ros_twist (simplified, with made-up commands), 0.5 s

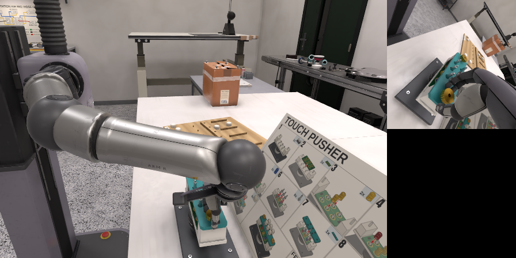R 418 -462 865, 1 0 -100, 6 100 0, 32, tips 13 17 105, 20 61 105, 5 62 105, -9 34 55. Base. Camera 300 -837 1220, 18 90 -39, 98 -19 2

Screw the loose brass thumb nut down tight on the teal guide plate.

twist: {linear: {x: 0.001, y: 0.001, z: 0.000}, angular: {x: -0.01, y: 0.00, z: 1.03}}
gripper: {position: 0.032}
thumb: {thumb_x: 0.000, thumb_y: 0.000, thumb_z: 0.000}
index: {index_x: 0.000, index_y: 0.000, index_z: 0.000}
middle: {middle_x: 0.000, middle_y: 0.000, middle_z: 0.000}
ring: {ring_x: 0.000, ring_y: 0.000, ring_z: 0.000}
cmd_vel: {linear: {x: 0.000, y: 0.000}, angular: {z: 0.000}}
